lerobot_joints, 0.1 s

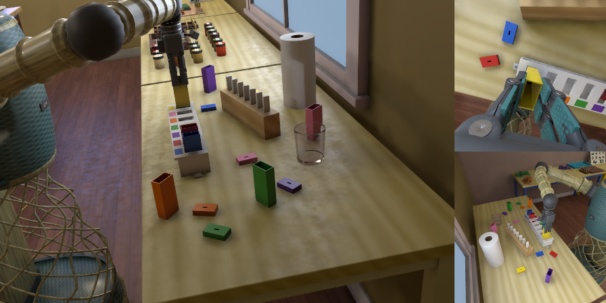R joints 111 25 82 110 108 85 -106, 623 61 155, 1 0 -100, 15 -99 0, 24. Torso joints 555. Camera 802 -1383 604, -3 89 -45, 99 -2 -11
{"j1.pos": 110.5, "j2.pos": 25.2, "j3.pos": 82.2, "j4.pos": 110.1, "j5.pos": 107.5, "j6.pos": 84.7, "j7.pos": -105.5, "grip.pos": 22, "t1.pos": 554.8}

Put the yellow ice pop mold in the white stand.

{"j1.pos": 109.6, "j2.pos": 25.3, "j3.pos": 81.5, "j4.pos": 110.7, "j5.pos": 106.4, "j6.pos": 83.7, "j7.pos": -105.7, "grip.pos": 17, "t1.pos": 554.7}
